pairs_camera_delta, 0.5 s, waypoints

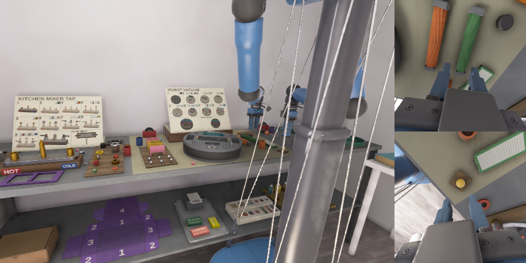R 508 -2 1158, -4 96 28, 10 -28 96, 33. L 361 -29 1313, -5 96 27, 85 -10 51, 36. Base. Camera 422, 4 -96 -28

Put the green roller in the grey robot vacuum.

R: position x=-1 y=+0 z=+0 | L: position x=+7 y=+51 z=+20 rotation rx=+0.1 ry=+2.3 rz=+0.2 | base forward=+0 left=+0 turn_left=+0.0
